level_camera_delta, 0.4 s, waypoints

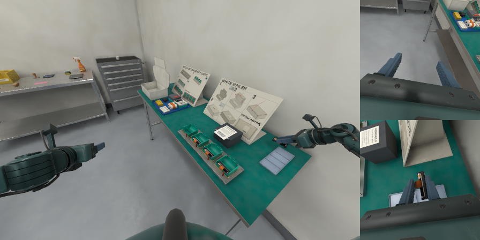R 521 449 438, -36 74 57, 85 1 52, 26. L -347 354 307, -18 58 80, 98 1 22, 83. Base. Camera 546, 0 59 81, 100 0 0

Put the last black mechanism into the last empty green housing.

R362481536500500500489 B500500500
